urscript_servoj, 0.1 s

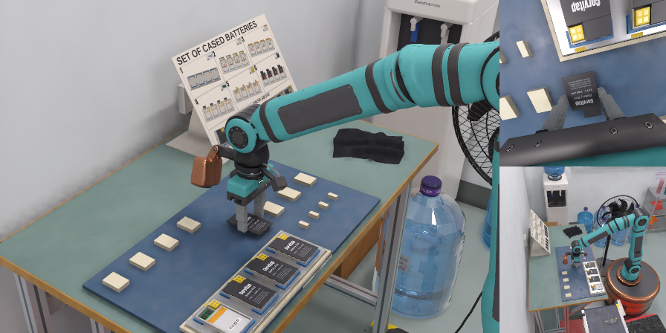R joints 2 4 117 0 59 -1, 640 -25 36, -1 1 -100, 2 100 1, 53. Camera 34 904 863, 47 -71 -53, -84 -55 0
servoj([0.0401, 0.0777, 2.0472, 0.0036, 1.0222, -0.0218])
rq_move(131)

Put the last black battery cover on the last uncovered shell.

servoj([0.0361, 0.0704, 2.0413, 0.0034, 1.0353, -0.0178])
rq_move(138)
